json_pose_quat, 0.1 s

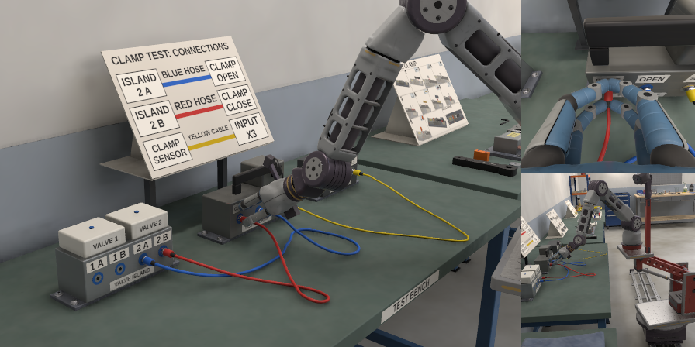R 907 204 70, 81 -14 -57, -17 -99 0, 0, tips 18 -4 145, 18 5 146, -18 9 147, -18 -9 146. Base. Camera 185 1427 620, 47 -83 -31, -87 -49 1
{"arm": {"position": [0.907, 0.204, 0.070], "rotation": [0.038, 0.882, -0.075, 0.464], "gripper": 0.000, "thumb": [0.018, -0.004, 0.145], "index": [0.018, 0.005, 0.146], "middle": [-0.018, 0.009, 0.147], "ring": [-0.018, -0.009, 0.146]}, "base": [0.000, 0.000, 0.000]}

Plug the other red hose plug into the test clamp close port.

{"arm": {"position": [0.915, 0.202, 0.071], "rotation": [0.037, 0.879, -0.076, 0.470], "thumb": [0.018, 0.030, 0.120], "index": [0.018, -0.041, 0.105], "middle": [-0.018, -0.040, 0.104], "ring": [-0.018, 0.040, 0.105]}}
